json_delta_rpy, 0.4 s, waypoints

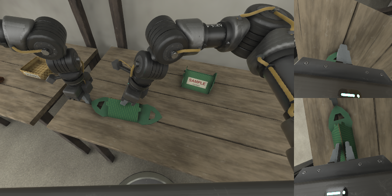R 430 78 78, 11 46 -88, 97 -24 0, 16. L 469 247 27, 0 0 -100, 97 -23 0, 0. Base. Head -1 53. Camera 124 -2 495, 60 -1 -80, -2 -100 0

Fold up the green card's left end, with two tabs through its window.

{"right": {"position": {"x": 0.7, "y": 2.9, "z": -2.0}, "rotation": {"roll": 0.6, "pitch": -0.5, "yaw": -0.5}, "grip": 0.13}, "left": {"position": {"x": -4.1, "y": -18.9, "z": 33.6}, "rotation": {"roll": -13.9, "pitch": 3.2, "yaw": -0.8}}, "base": {"forward": 0.1, "left": 0.0, "turn_left": 0.0}, "head": {"pan": 0.1, "tilt": 0.0}}
